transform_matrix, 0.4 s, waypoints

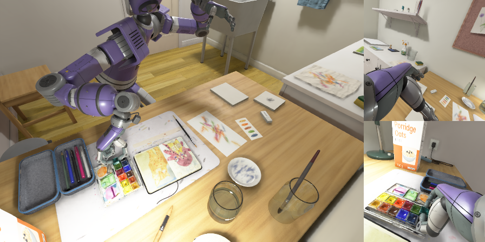R 245 -596 12, 25 -23 -94, -68 -74 0, 9, tips 19 29 106, 19 62 107, 6 45 65, -10 42 57. L 470 55 302, 23 -76 -60, -97 -20 -11, 96, tips 15 12 123, 21 -106 124, 4 -106 125, -13 -107 122. Camera 568 -863 567, -21 68 -70, 95 30 1
right matrix: 0.694 -0.676 0.248 0.245 -0.635 -0.737 -0.234 -0.596 0.341 0.004 -0.940 0.012; gripper: 0.009; thumb: 0.019 0.029 0.106; index: 0.019 0.062 0.107; middle: 0.006 0.045 0.065; ring: -0.010 0.042 0.057
left matrix: 0.040 -0.973 0.228 0.470 -0.612 -0.204 -0.764 0.055 0.790 -0.109 -0.603 0.302; gripper: 0.096; thumb: 0.015 0.012 0.123; index: 0.021 -0.106 0.124; middle: 0.004 -0.106 0.125; ring: -0.013 -0.107 0.122

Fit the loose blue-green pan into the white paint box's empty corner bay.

right matrix: 0.694 -0.676 0.248 0.245 -0.635 -0.737 -0.234 -0.596 0.341 0.005 -0.940 0.011; gripper: 0.015; thumb: 0.019 0.026 0.106; index: 0.019 0.066 0.107
